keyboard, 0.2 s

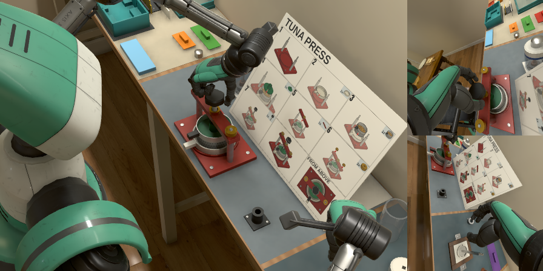R 225 871 533, 0 100 -1, 22 1 98, 34, tips 15 22 124, 23 71 126, 6 71 125, -10 40 66, -21 39 60. L 17 883 934, 1 100 0, 84 0 -54, 51, tips 15 -14 124, 24 -80 125, 7 -80 125, -10 -40 66, -22 -39 59. Base. Camera 1041, -1 74 68, 100 1 0

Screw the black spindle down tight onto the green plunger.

R> x1 L> x7 thumb 0 -4 0 index -1 4 0 middle 0 5 0
